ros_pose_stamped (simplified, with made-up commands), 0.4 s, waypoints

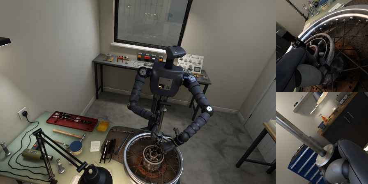R 682 33 333, 68 74 -5, 74 -68 0, 0, tips 16 52 117, 20 56 124, 5 37 118, -12 44 120, -25 61 109. L 609 72 117, 4 -9 -100, -36 93 -10, 0, tips 35 -68 98, 21 -42 64, 5 -40 64, -9 -37 59, -22 -37 55. Base. Camera 1415 -92 1157, -84 -10 -54, -18 98 11
right_pose: {position: {x: 0.6818, y: 0.0335, z: 0.3328}, orientation: {x: -0.663, y: -0.293, z: -0.631, w: 0.276}}
right_gripper: {position: 0.0000}
right_thumb: {thumb_x: 0.0165, thumb_y: 0.0515, thumb_z: 0.1168}
right_index: {index_x: 0.0203, index_y: 0.0559, index_z: 0.1244}
right_middle: {middle_x: 0.0050, middle_y: 0.0371, middle_z: 0.1185}
right_ring: {ring_x: -0.0121, ring_y: 0.0441, ring_z: 0.1198}
right_little: {little_x: -0.0254, little_y: 0.0606, little_z: 0.1091}
left_pose: {position: {x: 0.6090, y: 0.0722, z: 0.1172}, orientation: {x: -0.185, y: 0.982, z: -0.048, w: 0.010}}
left_gripper: {position: 0.0000}
left_thumb: {thumb_x: 0.0349, thumb_y: -0.0682, thumb_z: 0.0981}
left_index: {index_x: 0.0208, index_y: -0.0421, index_z: 0.0639}
left_middle: {middle_x: 0.0054, middle_y: -0.0398, middle_z: 0.0642}
left_ring: {ring_x: -0.0095, ring_y: -0.0374, ring_z: 0.0593}
left_little: {little_x: -0.0217, little_y: -0.0370, little_z: 0.0549}
base: {forward: 0.0000, left: 0.0000, turn_left: 0.000}

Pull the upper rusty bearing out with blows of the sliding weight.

right_pose: {position: {x: 0.6836, y: 0.0277, z: 0.3267}, orientation: {x: -0.677, y: -0.292, z: -0.617, w: 0.275}}
right_thumb: {thumb_x: 0.0217, thumb_y: 0.0793, thumb_z: 0.0993}
right_index: {index_x: 0.0194, index_y: 0.0317, index_z: 0.1123}
right_middle: {middle_x: 0.0050, middle_y: 0.0367, middle_z: 0.1182}
right_ring: {ring_x: -0.0117, ring_y: 0.0421, ring_z: 0.1187}
right_little: {little_x: -0.0271, little_y: 0.0583, little_z: 0.1088}
left_pose: {position: {x: 0.6076, y: 0.0714, z: 0.1026}, orientation: {x: -0.184, y: 0.982, z: -0.041, w: 0.009}}
left_thumb: {thumb_x: 0.0340, thumb_y: -0.0647, thumb_z: 0.1020}
left_index: {index_x: 0.0207, index_y: -0.0427, index_z: 0.0636}
left_middle: {middle_x: 0.0054, middle_y: -0.0398, middle_z: 0.0641}
left_ring: {ring_x: -0.0095, ring_y: -0.0375, ring_z: 0.0592}
left_little: {little_x: -0.0214, little_y: -0.0375, little_z: 0.0557}
base: {forward: 0.0000, left: 0.0000, turn_left: 0.001}
